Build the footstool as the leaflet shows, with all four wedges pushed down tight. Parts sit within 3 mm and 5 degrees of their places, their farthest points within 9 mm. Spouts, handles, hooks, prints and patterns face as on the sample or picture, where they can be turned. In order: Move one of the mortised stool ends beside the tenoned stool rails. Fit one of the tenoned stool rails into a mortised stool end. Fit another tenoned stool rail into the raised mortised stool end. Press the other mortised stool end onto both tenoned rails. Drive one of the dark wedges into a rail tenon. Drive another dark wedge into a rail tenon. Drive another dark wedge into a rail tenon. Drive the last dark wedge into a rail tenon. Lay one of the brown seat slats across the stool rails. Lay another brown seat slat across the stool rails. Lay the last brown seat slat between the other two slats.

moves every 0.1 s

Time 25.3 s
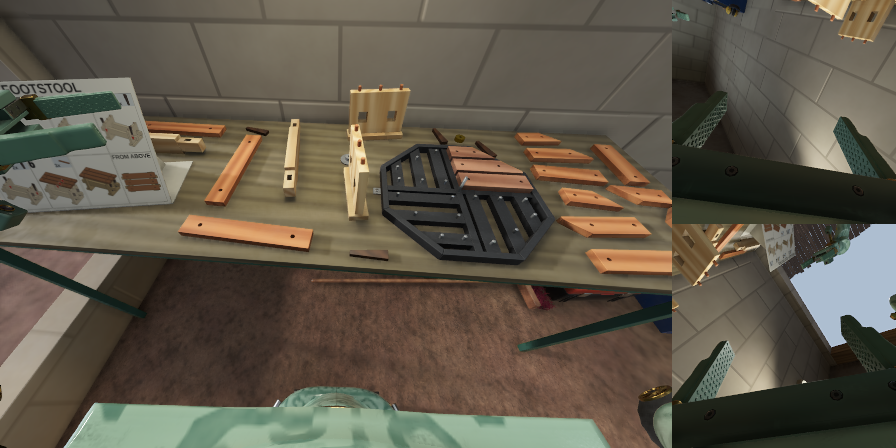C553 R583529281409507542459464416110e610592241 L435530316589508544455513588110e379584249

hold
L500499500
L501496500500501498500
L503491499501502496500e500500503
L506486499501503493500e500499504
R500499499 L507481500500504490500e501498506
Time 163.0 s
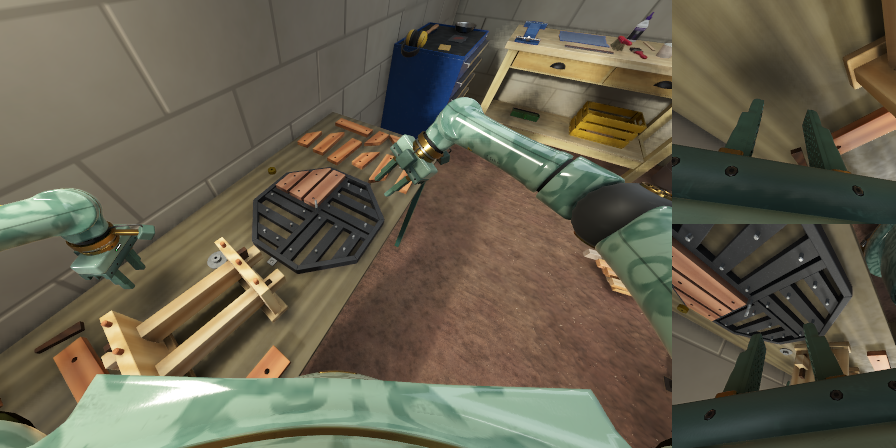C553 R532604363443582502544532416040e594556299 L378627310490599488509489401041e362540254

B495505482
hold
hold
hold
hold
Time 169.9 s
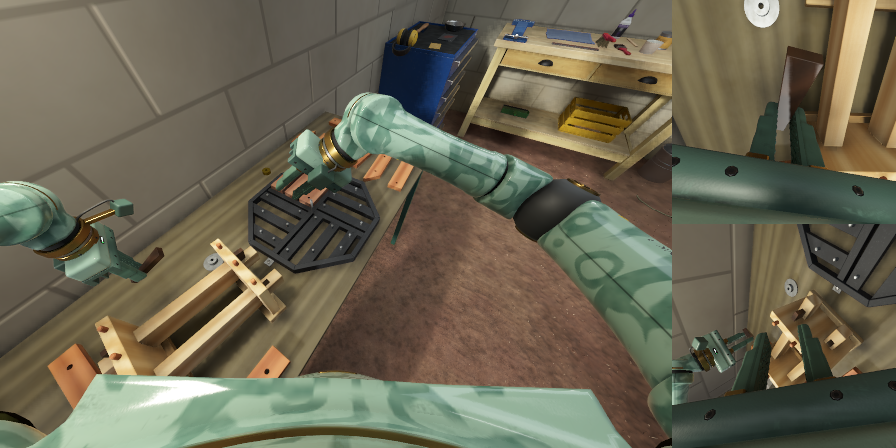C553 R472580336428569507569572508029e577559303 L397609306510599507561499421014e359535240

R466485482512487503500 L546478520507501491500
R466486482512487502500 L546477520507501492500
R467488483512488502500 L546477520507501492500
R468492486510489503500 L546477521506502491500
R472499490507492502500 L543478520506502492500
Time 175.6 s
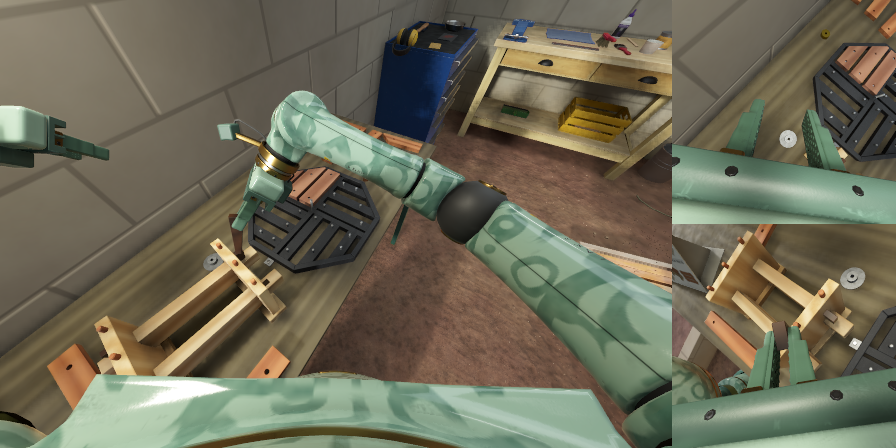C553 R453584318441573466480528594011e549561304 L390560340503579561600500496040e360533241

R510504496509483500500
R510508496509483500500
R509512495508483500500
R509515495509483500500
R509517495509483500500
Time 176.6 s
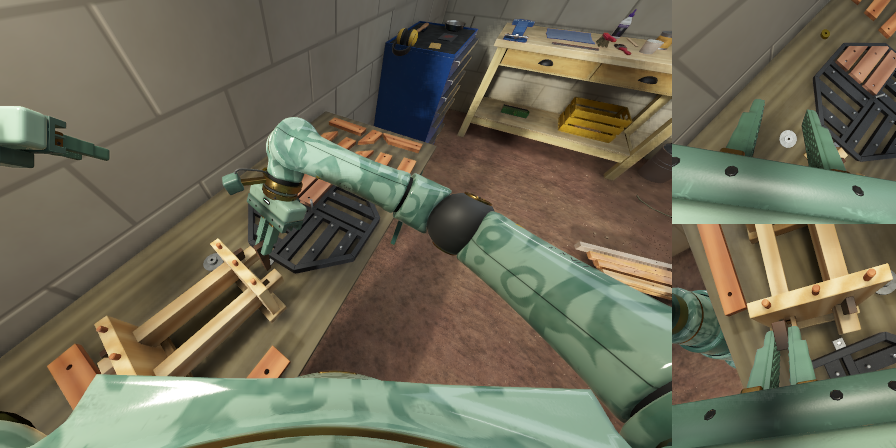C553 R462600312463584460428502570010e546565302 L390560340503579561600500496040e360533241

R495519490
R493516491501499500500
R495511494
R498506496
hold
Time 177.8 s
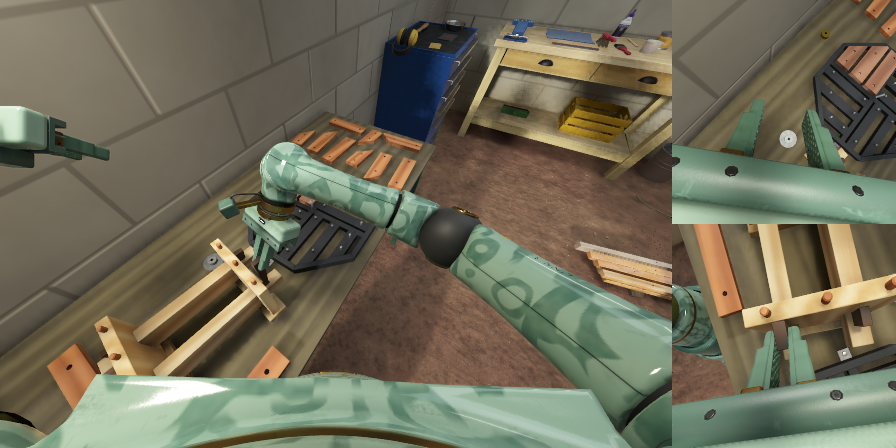C553 R459608308465585461427501568010e543570299 L390560340503579561600500496040e360533241

R499505498
R499506499
R500506499
R500505499
R500505500
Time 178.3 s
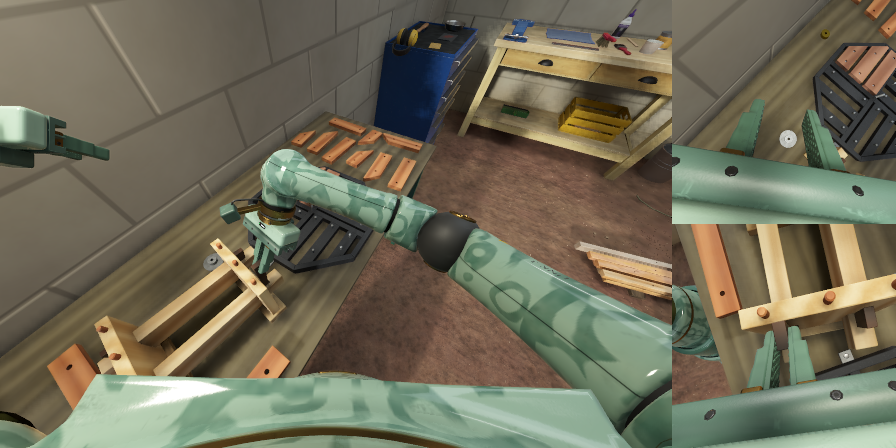C553 R458611308464585461427501568010e542571298 L390560340503579561600500496040e360533241

R500506500
hold
hold
R500507499501500499500
R500511499502500499500
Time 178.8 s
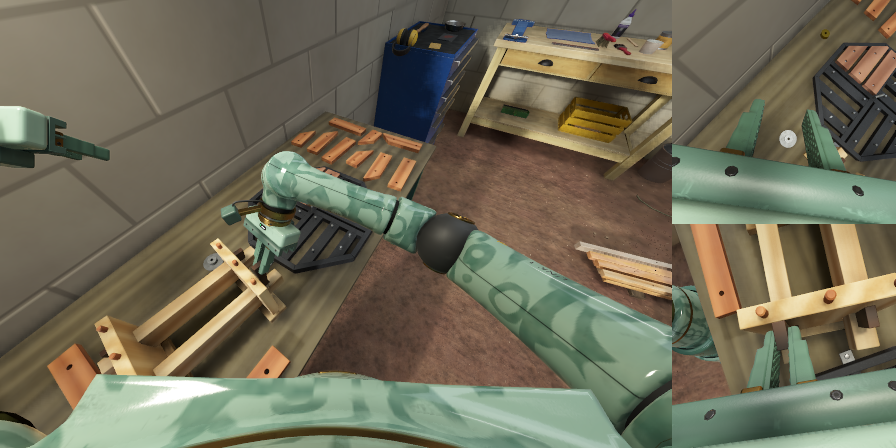C553 R458612308464585460427501568010e542571298 L390560340503579561600500496040e359533242

R500517499502500498500
R499522498502500498500
R499525498502500498500
R499525498
R500521499
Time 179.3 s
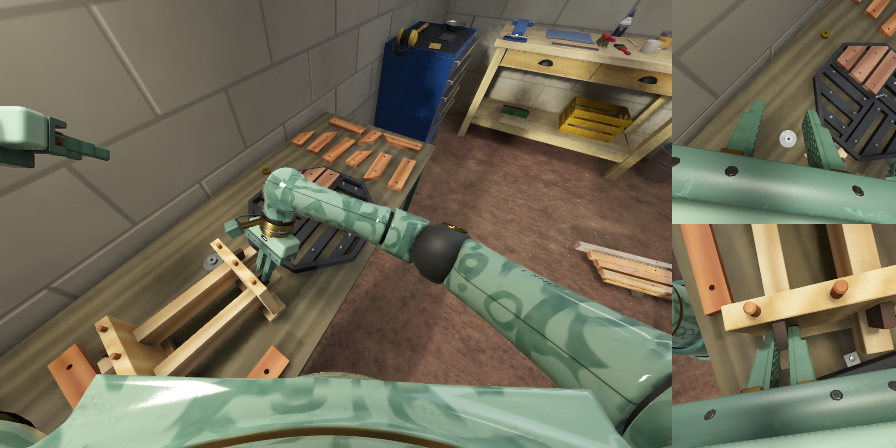C553 R457621307466586462426501568010e540575296 L390560340503579561600500496040e359533242

R500515499
hold
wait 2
R500508499
R500509499
R500511499
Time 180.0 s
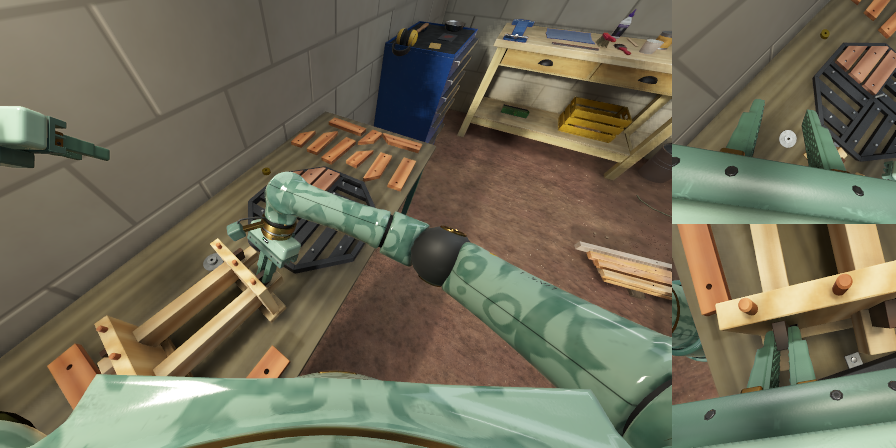C553 R457622307465585461427501568010e540576295 L390560340503579561600500496040e359533242

R500513499
R500513499
R499513498501500499500
R499512498
R499511498
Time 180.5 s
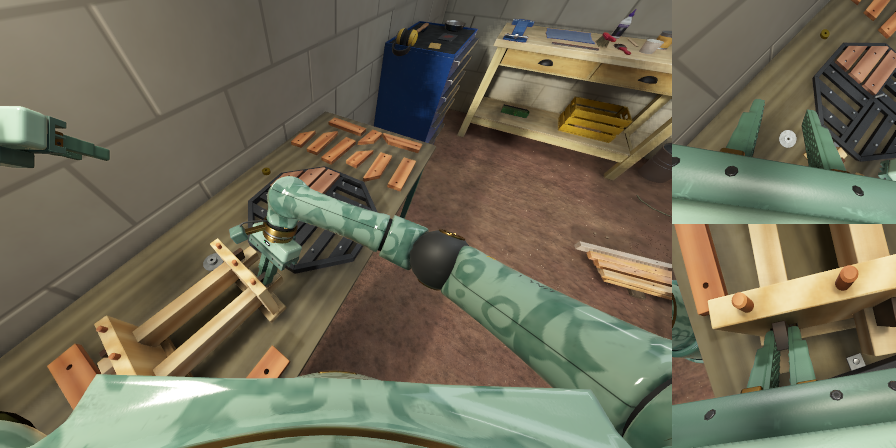C553 R457625307464585461427500568010e540577294 L390560340503579561600500496040e359533241

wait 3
R500507499
R500506499
R500504499501500499500
R500502499500500500500
R500501499
R500501500500500500518
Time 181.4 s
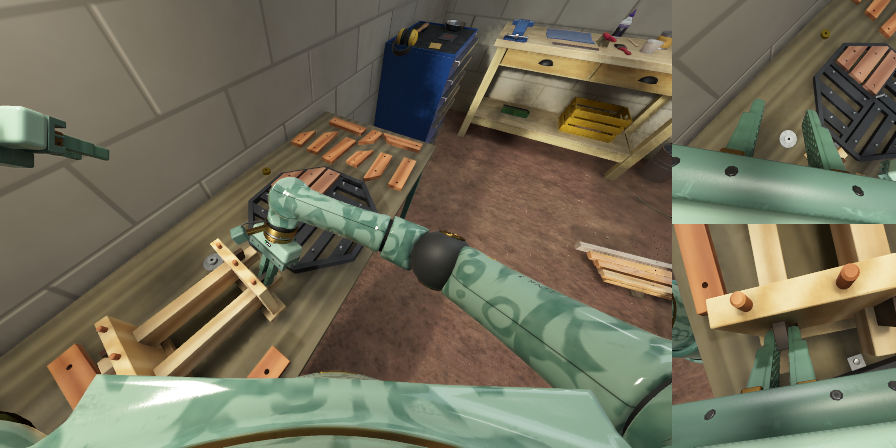C553 R458625307464585461427500568016e541577294 L390560339503579561600500496040e360533241

hold
hold
R501499499
R501498500
R502494502
R504488504
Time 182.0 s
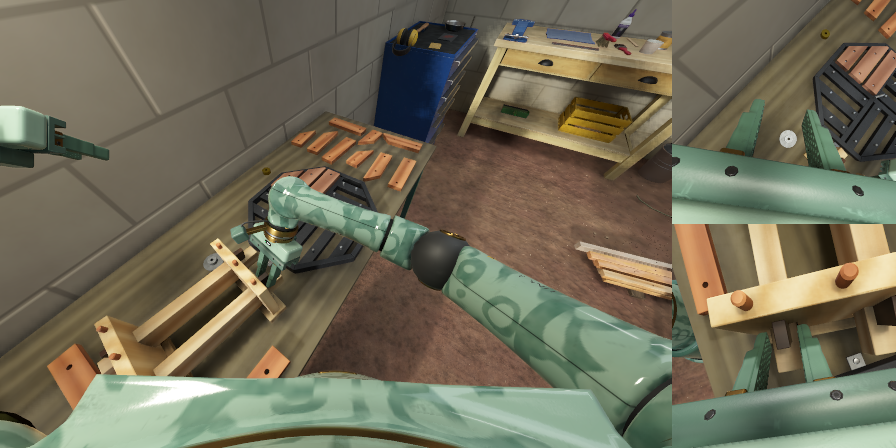C553 R458624307464585461427500568028e541577294 L390560340503579561600500496040e360533241

R510482510500501500500
R517478517500503500500
R524483524500507501500
R530492530500510501500
R535501533500512501500
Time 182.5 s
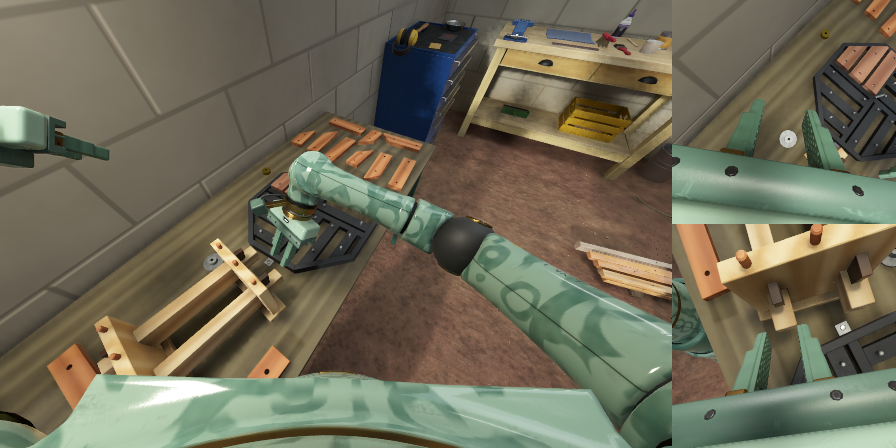C553 R468616318460585465434500575028e551574298 L390560340503579561600500496040e360533241

R538504534500514501500
R541504530500515501500
R544501525501516500500
R547498522502517500500e543506490
R549496519502518501500
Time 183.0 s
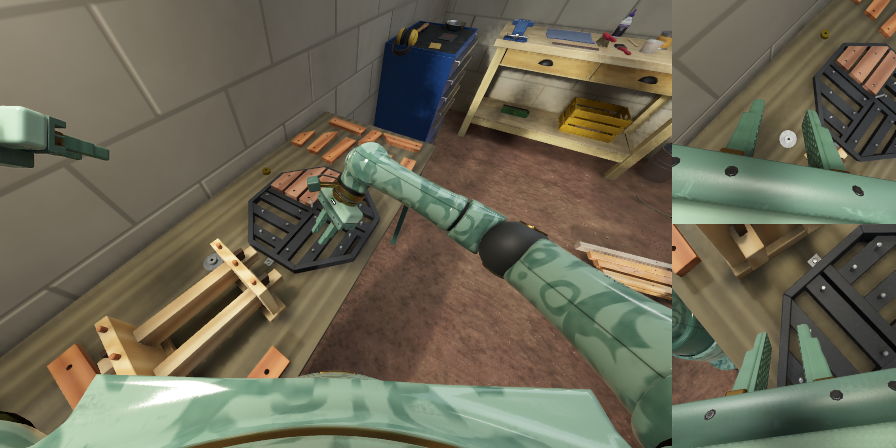C553 R492617333451585480458497591028e572576296 L390560340503579561600500495040e360533241

R550496518502518500500
R550495518502517500505
R549496518502517501500
R550496518502518501508
R550498517501518501500
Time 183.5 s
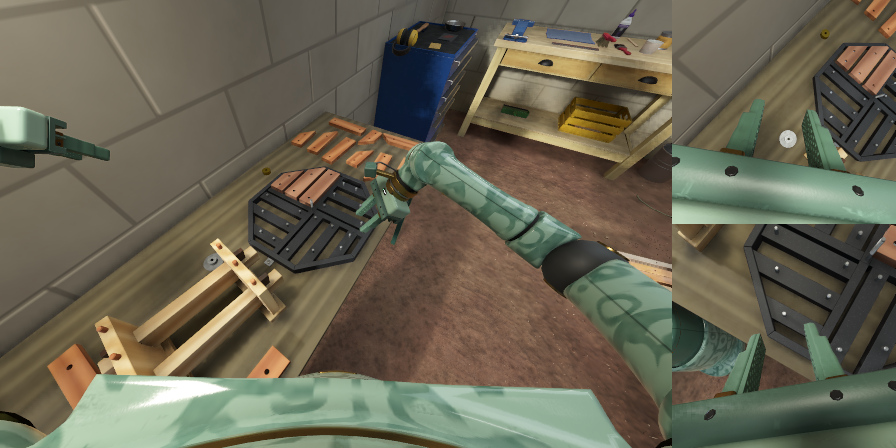C553 R519615343447584501491493599041e594576287 L390560340503579561600500495040e360533241

R550499516500518501508
R551501515500517501500
R551502515499517502509
R552503514499518502500
R552502515499518502508
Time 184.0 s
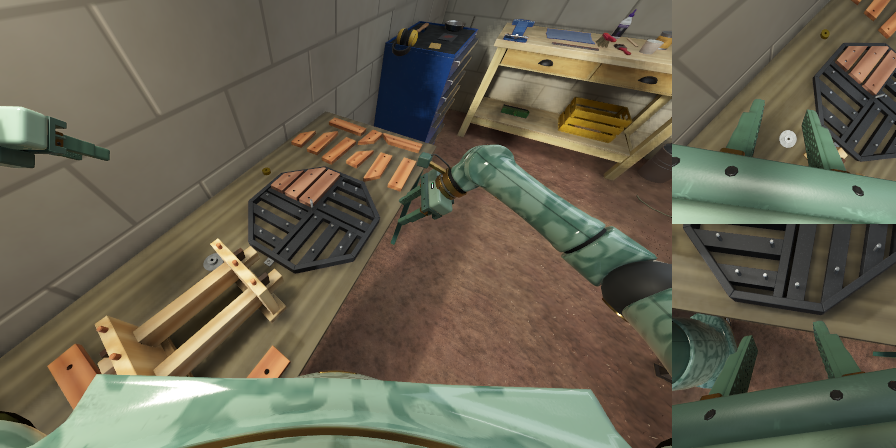C553 R548615351447583518524494597058e609574276 L390560340503579561600500495040e360533241

R551502514499518502500
R552503515499518502508
R553503514499518502500
R551502514499518502500
R548502513499517502500
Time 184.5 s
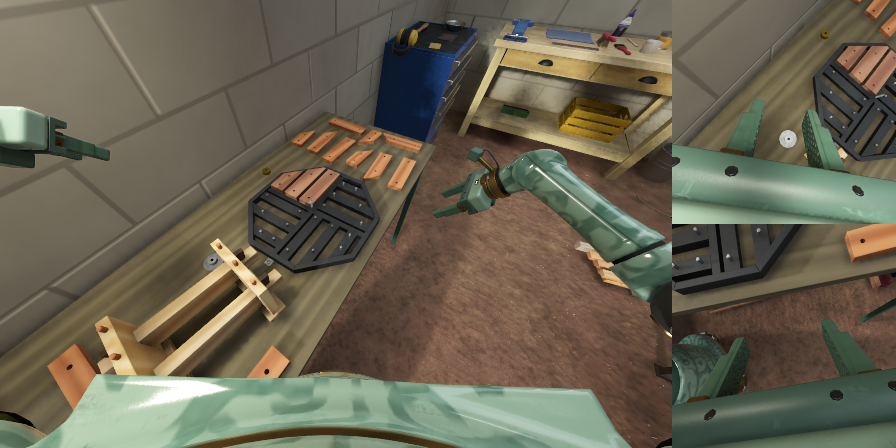C553 R576617358453581534556498583074e616571269 L390560340503579561600500496040e359533241

R543502512500515502500
R531501509500511501500
R518501505500507500500
R509500502500503500500
hold
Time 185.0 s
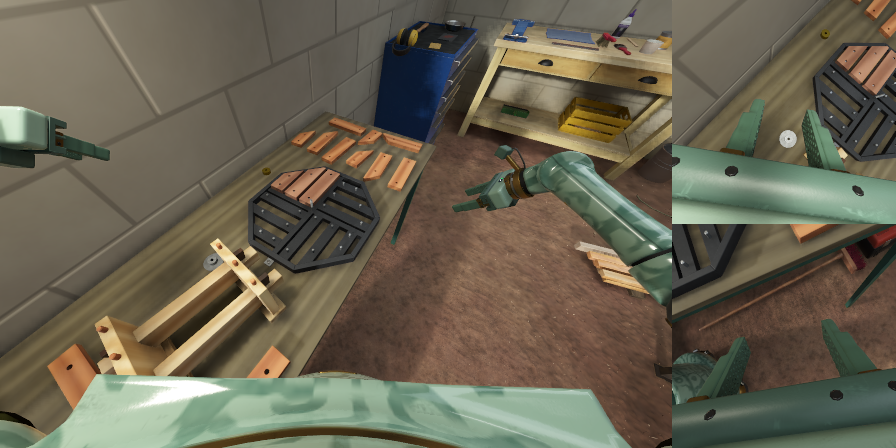C553 R591618362458581541569500572074e618569267 L390560340503579561600500496040e360533241

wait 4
R499499500
hold
hold
R500500500
hold
hold
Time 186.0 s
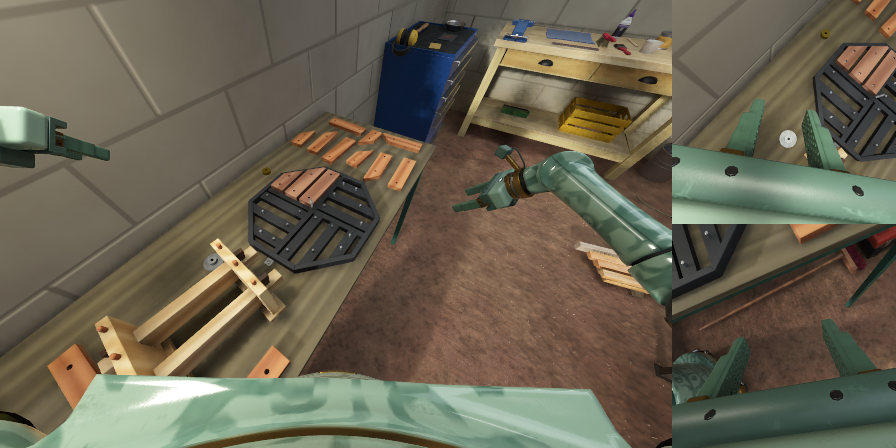C553 R591618362458581541569500572074e618569267 L390560340503579561600500496040e360533241

B499502505
B497504515
B495507526
B493511536
B491514545
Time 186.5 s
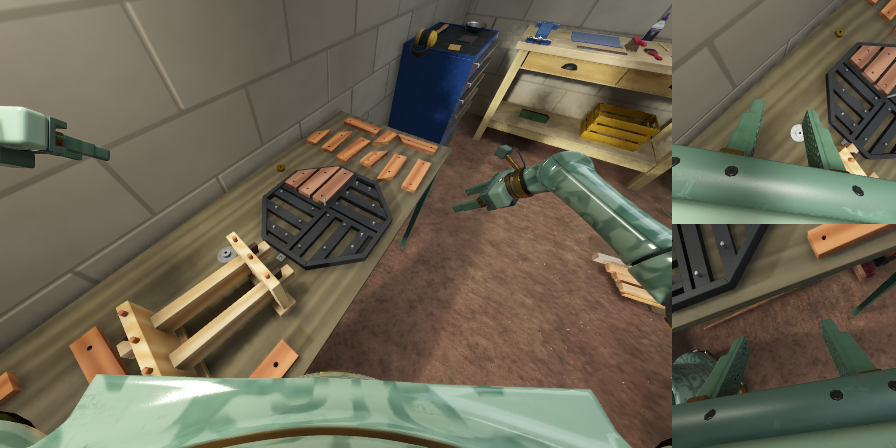C553 R591618362458581541569500572074e618569267 L390560340503579561600500496040e359533241

B489516555
B487518562
B485520568
B484521572
B484522576
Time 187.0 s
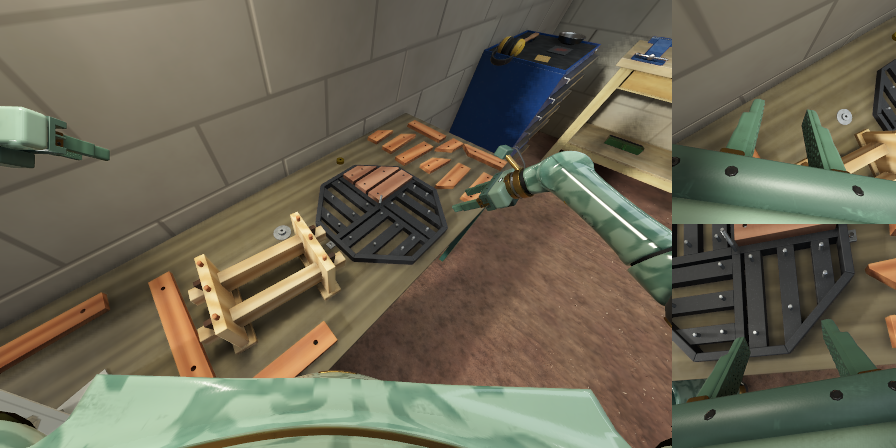C553 R591618362458581541569500572074e618569267 L390560340503579561600500496040e360533241

B484523579
B484523579
B483522578
B483522577
B485521573
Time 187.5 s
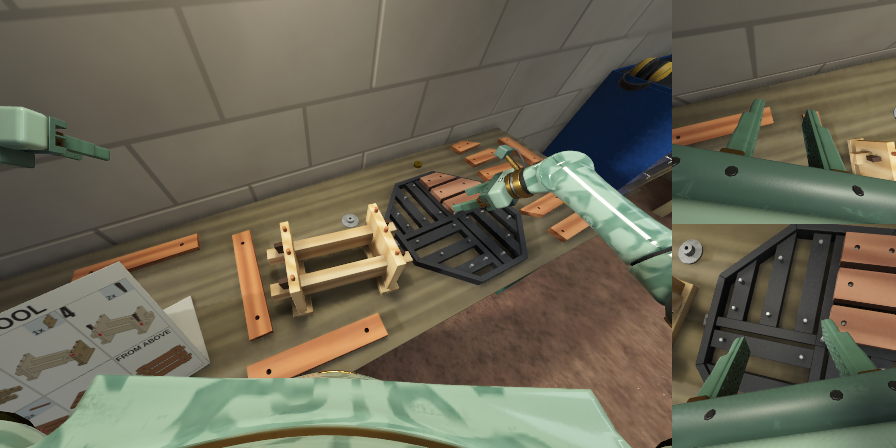C553 R591618362458581541569500572074e618569267 L390560340503579561600500495040e360533241

B486519566
B487518560
B489515552
B491513544
B493510535
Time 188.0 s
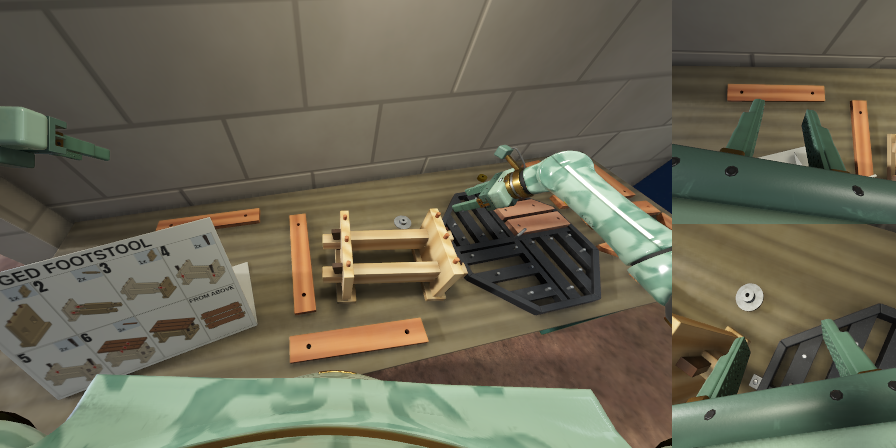C553 R591617362458581541569499572074e618569268 L390560340503579562600499495040e360533241

B496507524
B498504513
B500502506
B501503509
B502506518
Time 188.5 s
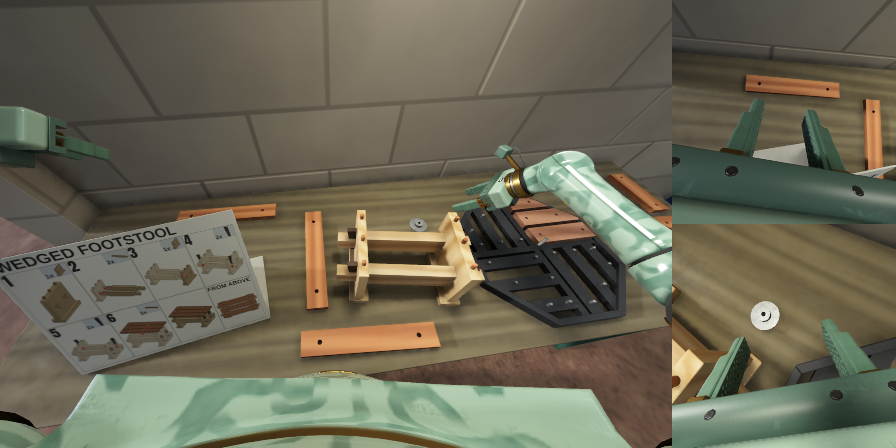C553 R591618362458581541569500572074e618569267 L390560340503579561600500496040e359533241

B503510529
B503514539
B504517549
B505519557
B505521564
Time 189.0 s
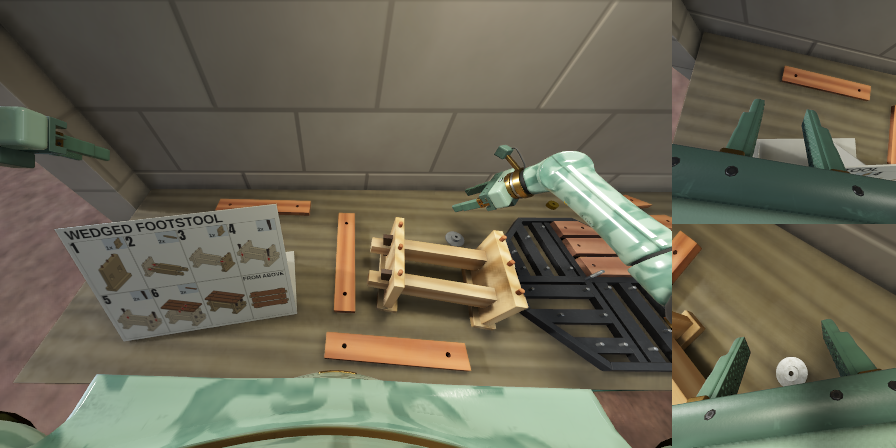C553 R591618362458581541569500572074e618569267 L390560340503579561600500496040e359533241

B505523569
B506525574
B507527578
B506527579
B506527578
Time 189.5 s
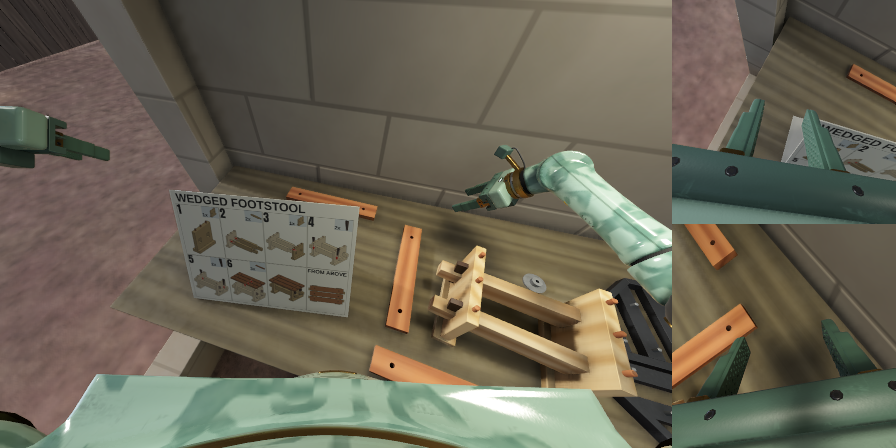C553 R591618362458581541569500572074e618569267 L390560339503579561600500496040e360533241

B506527577
B506526575
B506524571
B505522565
L501499499 B505519559
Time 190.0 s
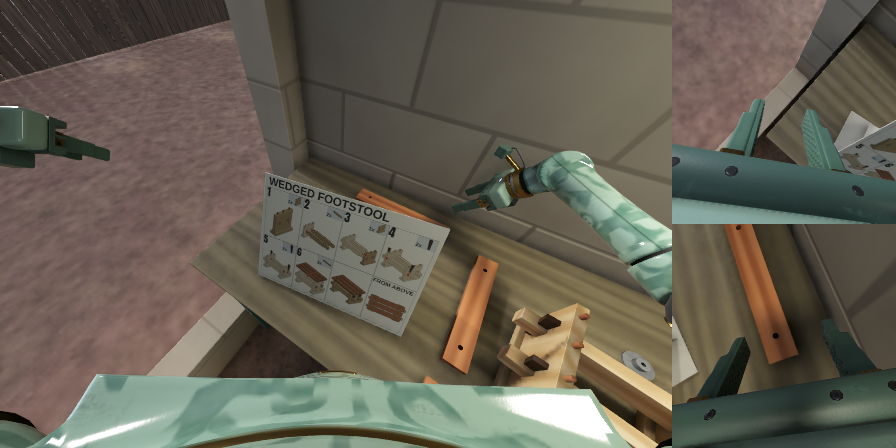C553 R591618362458581541569500572074e618569267 L390560339503579561600499495040e360533241

B504517550
B504514542
B503511532
B502507521
B501504511
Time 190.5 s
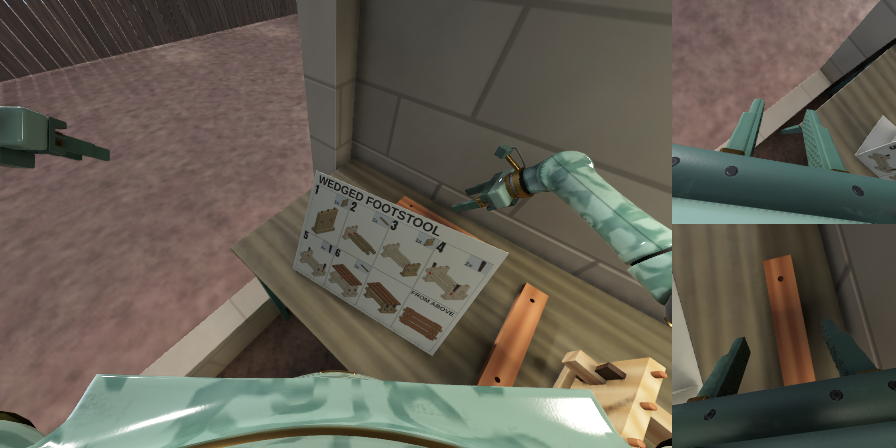C553 R591618362458581541569499572074e619569267 L390561340503579561600499495040e360533241

hold
hold
hold
hold
R500500499
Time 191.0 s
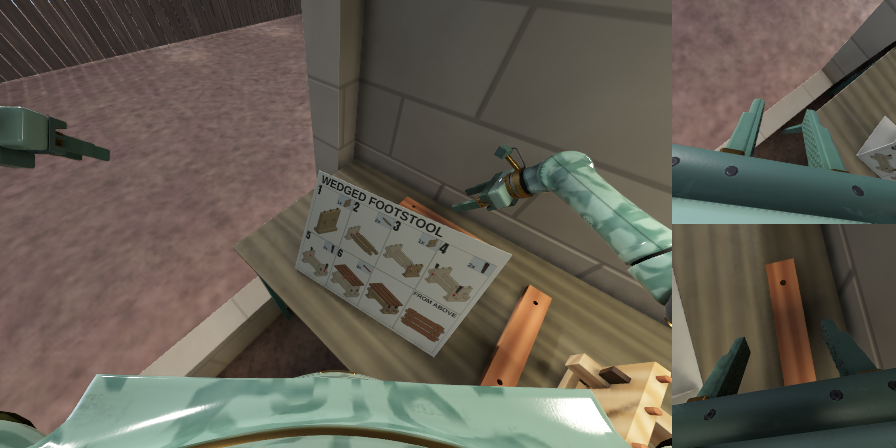C553 R591618362458581541569499572074e618569267 L390560340503579561600500496040e360533241

R501506499
R502514499
R503526498500501500500
R503537497
R502540498500501500500
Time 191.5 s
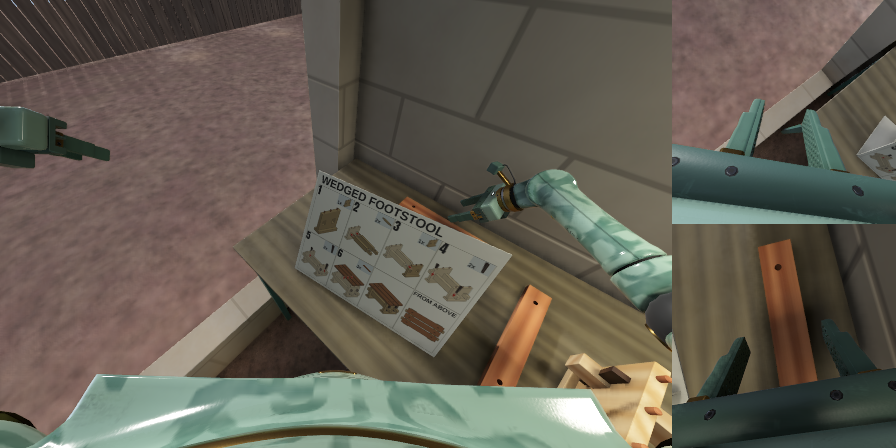C553 R592631361458581541570500572074e616574267 L390560340503579561600500496040e360533241

R502536499499502500500
R501525500
R500514500
R500506500
hold
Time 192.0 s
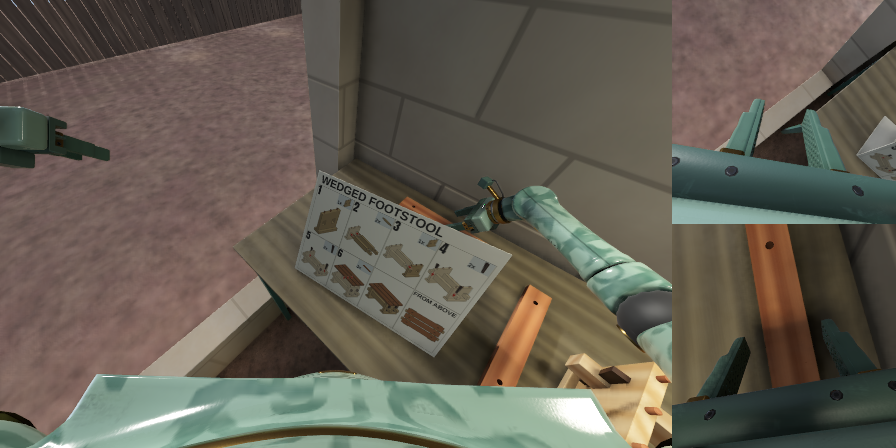C553 R592641361459581541571500571074e611578268 L390560340503579561600500496040e360533241

R500499500
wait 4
R501499500
hold
hold
hold
R499502500
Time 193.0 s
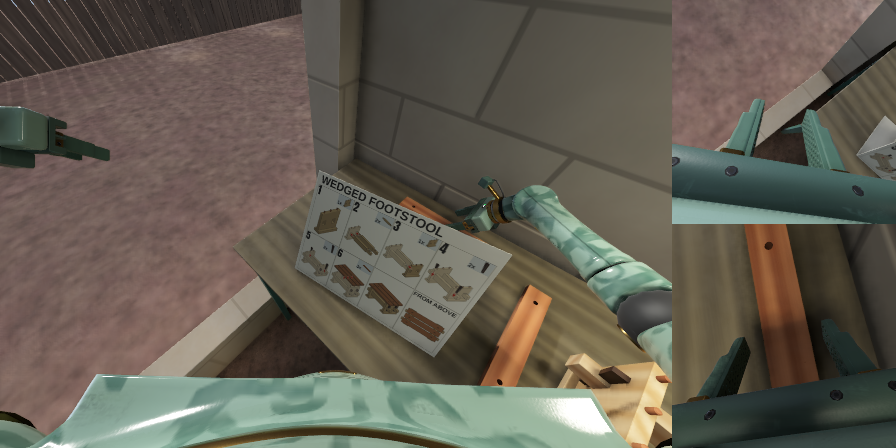C553 R593641361459581541571500571074e611578268 L390560340503579561600500496040e360533241

R499506501
R498512501
R497515502501500500500
R497515502
R498512501
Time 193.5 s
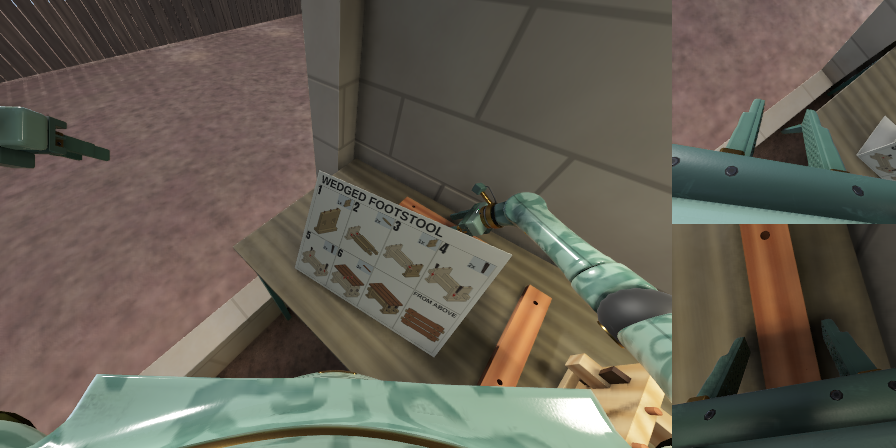C553 R591648362458581542571500571074e608581270 L390560340503579561600500496040e360533241

R499508501
R500504500
R500501500
hold
hold
R500500500500500500460
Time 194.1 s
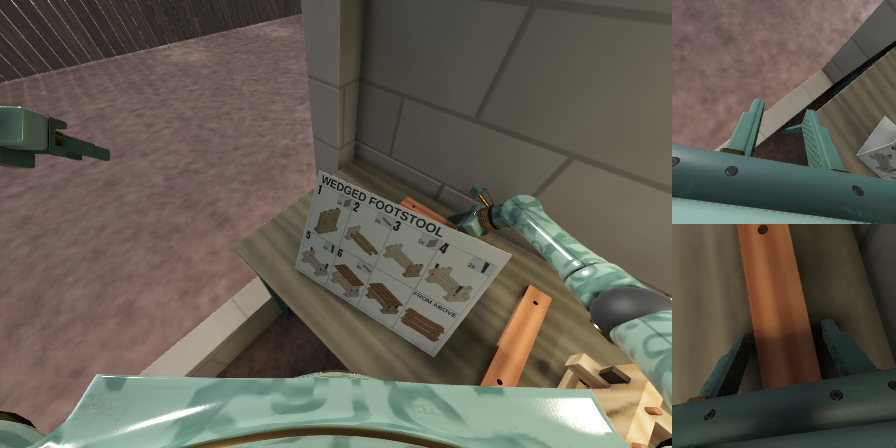C553 R591649362459581542571500571074e606582271 L390560340503579561600500496040e360533241

R500500500500500500460
R500499500500500500460
R500499500500500500490
R500499500500500500490
R500499499500500500490
hold
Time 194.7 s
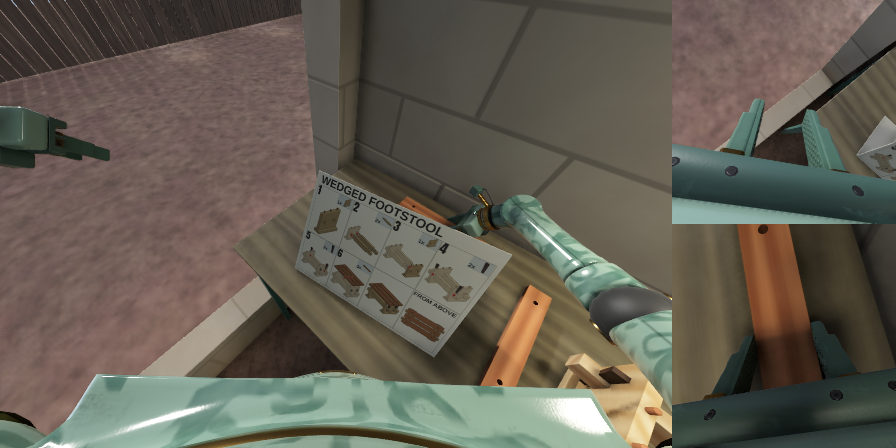C553 R591649362459581542571500571055e606582271 L390560340503579561600500496040e360533241

hold
hold
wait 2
R500493500
R500484500
R500470500
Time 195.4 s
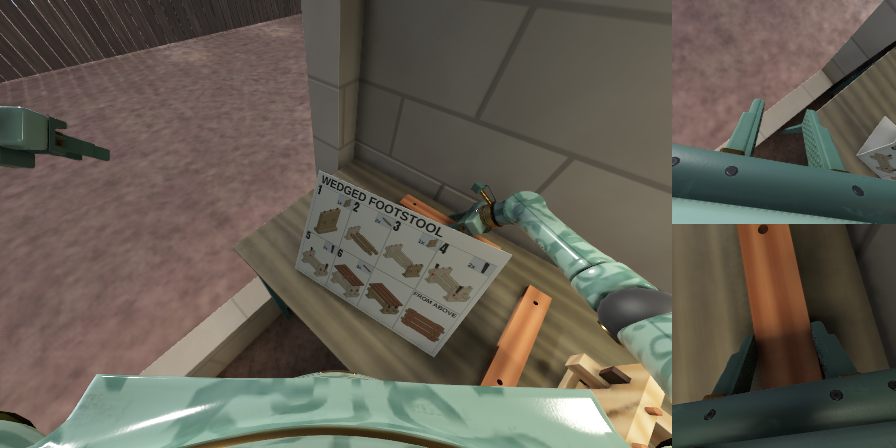C553 R591645362459581542571500570055e607581270 L390560340503579561600500496040e360533241

R500458499
R500452499
R500454499
R500465500
R500478500
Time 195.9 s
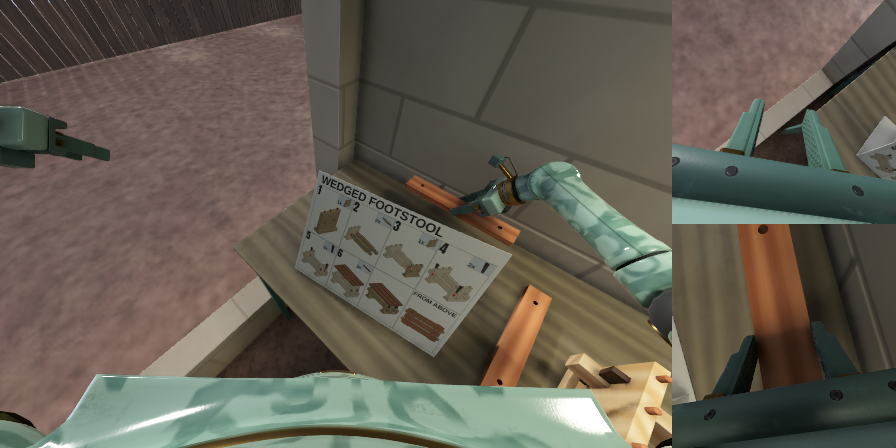C553 R591623363459581542571500570055e616573268 L390560340503579561600500496040e360533241

R500490500
hold
hold
hold
B498498496
B494493484
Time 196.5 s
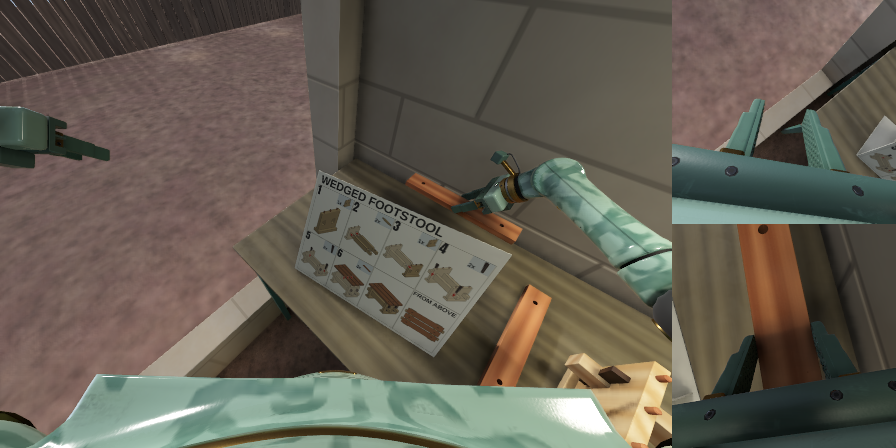C553 R591622363459581542571500570055e617572267 L390561340503579561600500496040e360533241

B488486468
B482479452
B477474441
B474472435
B473472434
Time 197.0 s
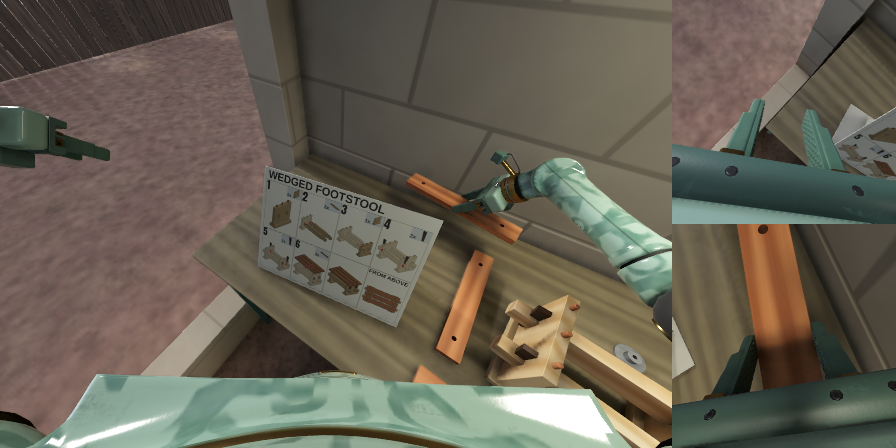C553 R591622363459581542571500570055e616572267 L390560340503579561600500495040e359533241

B475474437
B479477445
B484482458
B490489475
B496495489
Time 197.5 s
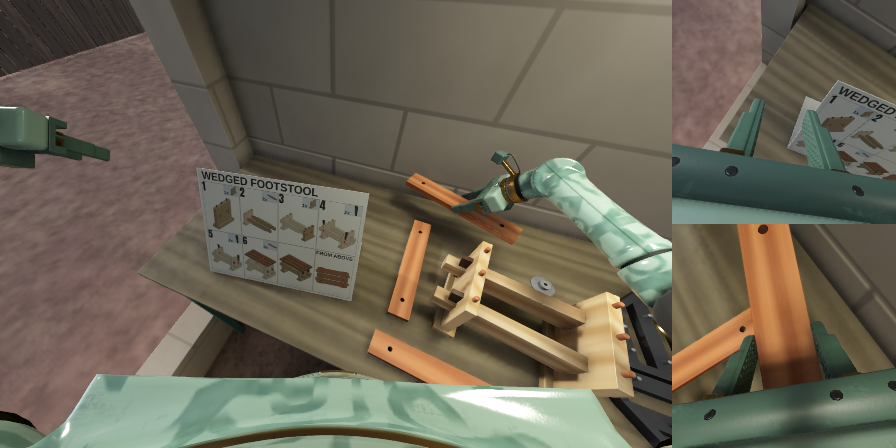C553 R591622363458581542571500570055e616572268 L390560340503579561600500496040e359533242

B497493488
B495485473
B491476456
B488469444
B486464436
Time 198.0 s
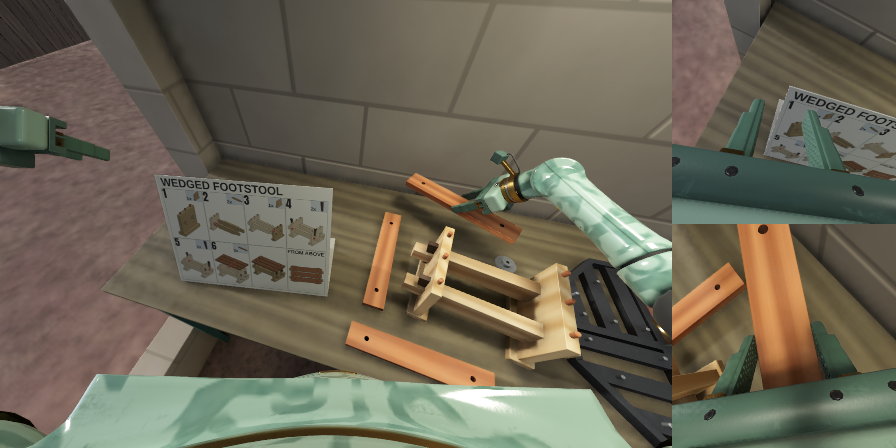C553 R591622363459581542571500570055e616572267 L390560340503579561600500495040e359533241

B485463433
B485465437
B487469444
B491476457
B495485472
